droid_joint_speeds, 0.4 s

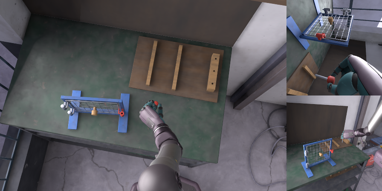R joints -60 32 -27 136 -15 -51 -48, 434 264 1037, 82 1 -57, 0 100 0, 8, tips 15 29 124, 16 59 126, 7 45 63, -11 42 56, -22 42 51. Torso joints 785. Base. Camera 153 200 2282, 23 9 -97, 36 -93 0

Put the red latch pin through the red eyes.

[-0.69, 0.00, 0.12, -0.11, 1.01, 0.24, -0.39, 1.00, 0.000, 0.000, 0.000, 0.000, 0.000, 0.000, 0.000, 0.000, 0.000, 0.000, 0.000, 0.000, 0.000, 0.000, 0.000, 0.000, 0.000, 0.000, 0.000]
